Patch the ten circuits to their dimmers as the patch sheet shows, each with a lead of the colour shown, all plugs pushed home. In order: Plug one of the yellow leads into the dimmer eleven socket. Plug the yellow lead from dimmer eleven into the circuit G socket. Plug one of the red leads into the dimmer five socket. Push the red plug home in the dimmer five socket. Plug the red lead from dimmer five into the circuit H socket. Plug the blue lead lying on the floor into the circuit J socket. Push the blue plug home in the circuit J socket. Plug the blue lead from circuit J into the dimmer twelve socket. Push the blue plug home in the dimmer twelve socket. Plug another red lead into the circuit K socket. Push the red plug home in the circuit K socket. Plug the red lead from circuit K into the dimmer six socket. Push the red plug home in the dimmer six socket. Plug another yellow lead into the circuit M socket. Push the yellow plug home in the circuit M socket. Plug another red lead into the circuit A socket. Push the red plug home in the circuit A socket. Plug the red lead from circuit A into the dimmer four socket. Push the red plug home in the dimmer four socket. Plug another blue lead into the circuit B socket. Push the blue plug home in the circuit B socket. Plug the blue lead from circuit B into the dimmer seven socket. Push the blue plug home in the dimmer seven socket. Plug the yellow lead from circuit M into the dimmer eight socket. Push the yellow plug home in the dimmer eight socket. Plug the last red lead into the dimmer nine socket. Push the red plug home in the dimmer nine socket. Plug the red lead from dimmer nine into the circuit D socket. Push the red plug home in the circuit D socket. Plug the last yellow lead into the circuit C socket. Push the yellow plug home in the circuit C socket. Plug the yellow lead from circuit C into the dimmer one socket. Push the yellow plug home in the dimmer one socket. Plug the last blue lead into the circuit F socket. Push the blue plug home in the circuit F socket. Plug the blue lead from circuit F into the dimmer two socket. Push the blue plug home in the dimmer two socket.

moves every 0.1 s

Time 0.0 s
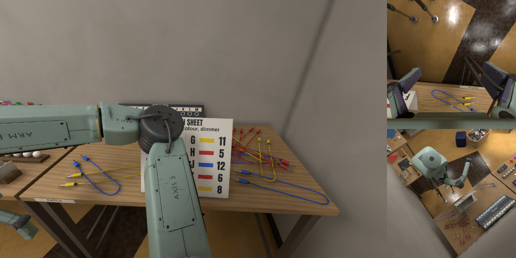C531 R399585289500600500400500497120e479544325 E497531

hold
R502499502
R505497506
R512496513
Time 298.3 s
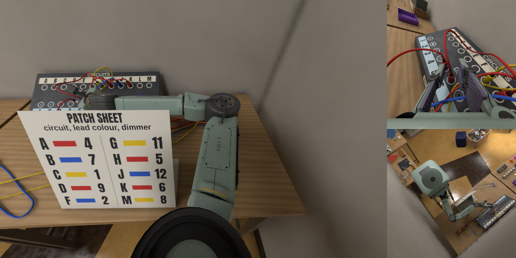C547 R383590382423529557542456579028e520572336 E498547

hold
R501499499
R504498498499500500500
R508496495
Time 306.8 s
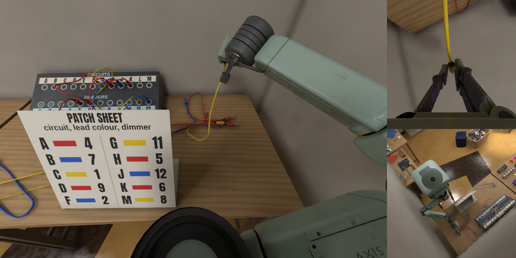C547 R530552388505547588407470520015e581546264 E498547

hold
hold
hold
hold
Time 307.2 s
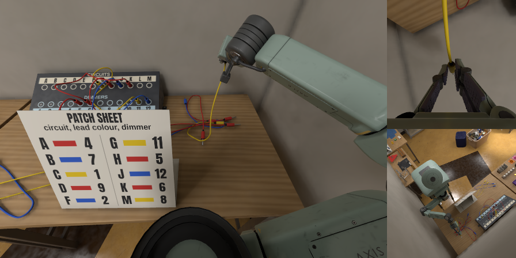C547 R530552388505547588407470520015e581546264 E498547

hold
hold
hold
hold
hold
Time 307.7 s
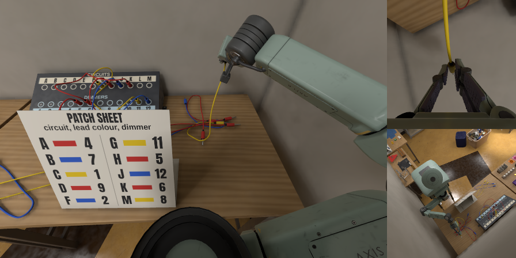C547 R530552388505547588407470520015e581546264 E498547

R500496499501500500500
R499491499502500499500
R498484497503499499500
R497477494503499499500
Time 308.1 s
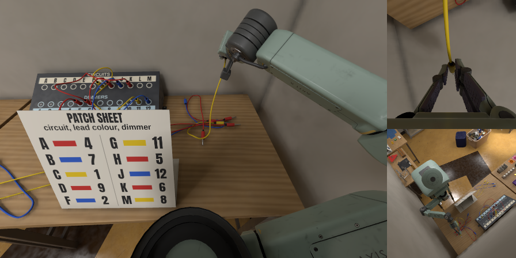C547 R530547387504544590406471519015e581545263 E498547

R494471488503498500500
R490467483502496500500
R489466479501494501500
R488466477500493503500
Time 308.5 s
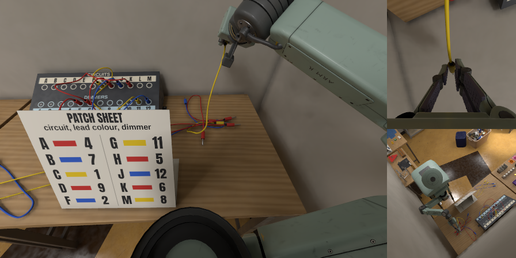C547 R525532379498542591405470512015e580541259 E498547

R486466476498491505500
R485466475497490507500
R486466476496489508500
R487467478496489509500
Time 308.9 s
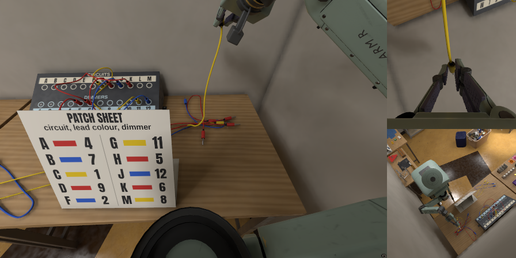C547 R519517368480544587408460499015e580541258 E498547

R486465479496489512500
R487465481497490514500
R489464483498491516500
R490464484499492518500
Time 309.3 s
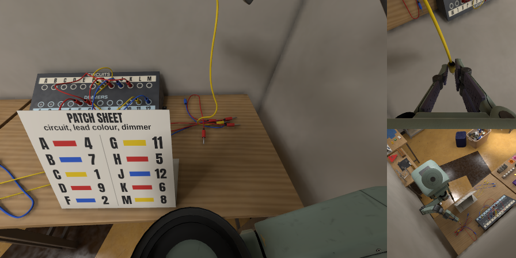C547 R513502360458541581420441489015e580542262 E498547

R491463487501494519500
R492461489502495520500
R493460490502496520500
R495459492503498519500
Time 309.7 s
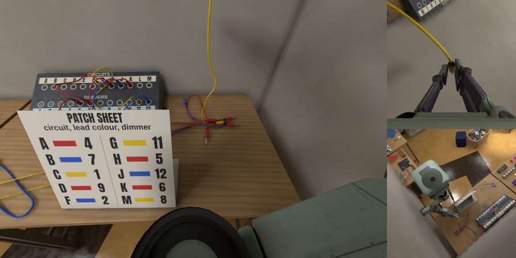C547 R510484355443524579442421482015e579543266 E498547

R497458494504501516500
R498457496505502514500
R500456498506504512500
R502456500506505511500
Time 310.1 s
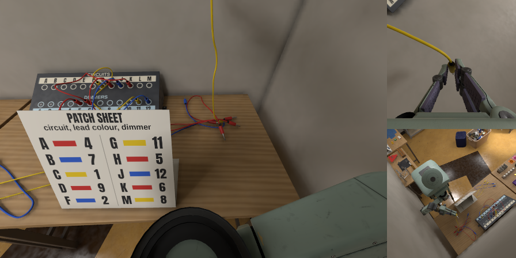C547 R510465353443506582458412478015e577539267 E498547

R503458501505505509500
R504462502504505507500e490485508
R504469503503505505500e491490516
R504477503501504504500e492493516
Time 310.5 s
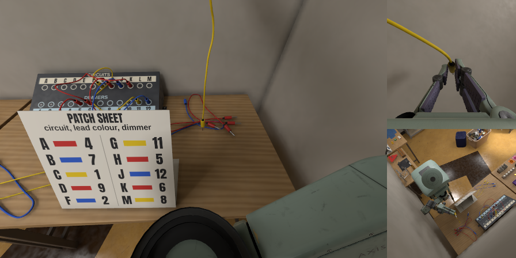C547 R511450355449497586465410476015e573532270 E498547

R503484502500502503500e493494509
R502490501500501502500
R501494501
R501497501
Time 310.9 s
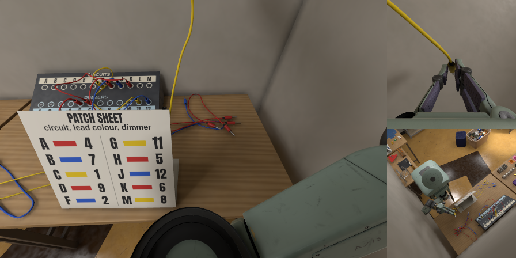C547 R512446355450496587467409477015e571530273 E498547

R500499501500501500500
hold
hold
hold
